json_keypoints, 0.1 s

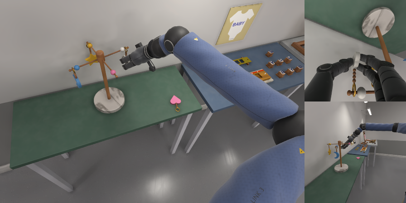R 907 -43 252, 34 62 -70, -86 51 3, 8, tips 0 -15 176, 15 17 177, -15 13 178. Base. Camera 247 -264 862, 59 7 -80, 21 -98 6
{"arm": {"points": [865.7, -118.1, 336.7, 918.8, -50.2, 252.1, 895.1, -36.3, 252.8], "thumb": [0.0, -15.2, 176.2], "index": [15.2, 16.9, 177.5], "middle": [-15.2, 12.7, 178.1]}, "base": [0.0, 0.0, 0.000]}

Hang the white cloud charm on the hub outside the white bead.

{"arm": {"points": [865.4, -117.6, 334.2, 915.4, -47.7, 249.8, 898.1, -37.6, 250.3], "thumb": [0.0, -4.2, 171.3], "index": [15.2, 10.0, 174.9], "middle": [-15.2, 2.3, 174.3]}}
